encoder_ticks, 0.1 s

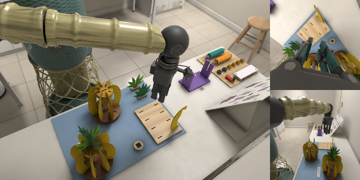R joints 117 -7 75 75 121 82 34, 678 326 220, 0 -1 -100, 66 -75 0, 25. Torso joints 532. Camera 1047 52 760, -59 27 -76, 36 93 5
3384,1972,2900,2903,3430,2976,2436,25,532

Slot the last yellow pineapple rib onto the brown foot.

3345,1946,2926,2836,3389,3005,2173,25,532
